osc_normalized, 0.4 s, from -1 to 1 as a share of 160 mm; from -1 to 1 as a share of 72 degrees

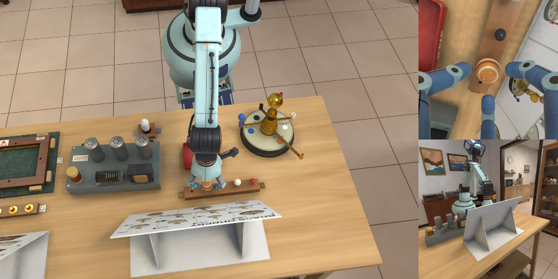R 551 -152 94, -1 1 -100, 94 -34 -1, 47, tips 0 -31 147, 27 16 147, -27 15 147. Base. Camera 1021 -271 1128, -51 14 -85, 26 96 0

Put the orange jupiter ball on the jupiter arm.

[-0.001, -0.001, -0.126, -0.001, 0.002, -0.002, 0.34, 0.000, 0.000, 0.000, 0.000, 0.000, 0.000, 0.000, 0.000, 0.000, 0.000, 0.000, 0.000]
